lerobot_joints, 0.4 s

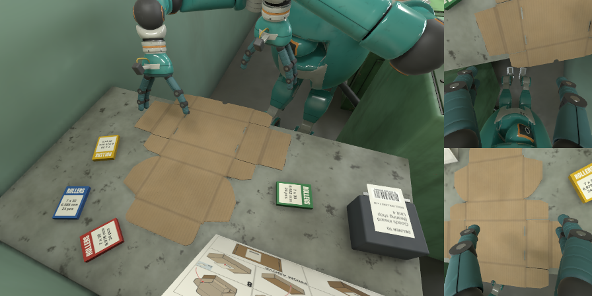R joints 103 71 -53 90 -93 77 -62, 651 -215 933, 38 25 -89, 29 -95 -14, 126, tips 0 -75 146, 12 74 147, -12 74 147. L joints 128 42 -59 98 -74 108 -2, 440 2 1003, 0 0 -100, 0 -100 0, 126, tips 0 75 145, 12 -74 147, -12 -74 147. Torso joints 354. Base. Camera 920 217 1378, -45 -37 -81, -58 81 -5
{"right_j1.pos": 102.8, "right_j2.pos": 71.1, "right_j3.pos": -53.2, "right_j4.pos": 90.5, "right_j5.pos": -92.5, "right_j6.pos": 77.4, "right_j7.pos": -61.5, "right_grip.pos": 100, "right_thumb_x.pos": 0.0, "right_thumb_y.pos": -74.9, "right_thumb_z.pos": 145.6, "right_index_x.pos": 11.5, "right_index_y.pos": 73.7, "right_index_z.pos": 146.7, "right_middle_x.pos": -11.5, "right_middle_y.pos": 73.7, "right_middle_z.pos": 146.7, "left_j1.pos": 127.7, "left_j2.pos": 42.0, "left_j3.pos": -59.1, "left_j4.pos": 97.7, "left_j5.pos": -73.9, "left_j6.pos": 107.6, "left_j7.pos": -1.5, "left_grip.pos": 100, "left_thumb_x.pos": 0.0, "left_thumb_y.pos": 75.1, "left_thumb_z.pos": 145.4, "left_index_x.pos": 11.5, "left_index_y.pos": -74.0, "left_index_z.pos": 146.6, "left_middle_x.pos": -11.5, "left_middle_y.pos": -74.0, "left_middle_z.pos": 146.6, "t1.pos": 353.7, "forward.pos": 0.0, "left.pos": 0.0, "turn_left.pos": 0.0}

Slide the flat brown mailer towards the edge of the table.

{"right_j1.pos": 101.4, "right_j2.pos": 69.2, "right_j3.pos": -53.9, "right_j4.pos": 85.2, "right_j5.pos": -93.2, "right_j6.pos": 75.3, "right_j7.pos": -65.7, "right_grip.pos": 100, "right_thumb_x.pos": 0.0, "right_thumb_y.pos": -74.9, "right_thumb_z.pos": 145.6, "right_index_x.pos": 11.5, "right_index_y.pos": 73.6, "right_index_z.pos": 146.8, "right_middle_x.pos": -11.5, "right_middle_y.pos": 73.6, "right_middle_z.pos": 146.8, "left_j1.pos": 129.6, "left_j2.pos": 46.1, "left_j3.pos": -68.9, "left_j4.pos": 98.0, "left_j5.pos": -80.8, "left_j6.pos": 97.1, "left_j7.pos": -3.8, "left_grip.pos": 100, "left_thumb_x.pos": 0.0, "left_thumb_y.pos": 75.1, "left_thumb_z.pos": 145.4, "left_index_x.pos": 11.5, "left_index_y.pos": -74.0, "left_index_z.pos": 146.6, "left_middle_x.pos": -11.5, "left_middle_y.pos": -74.0, "left_middle_z.pos": 146.6, "t1.pos": 354.8, "forward.pos": 0.1, "left.pos": 0.0, "turn_left.pos": 0.0}
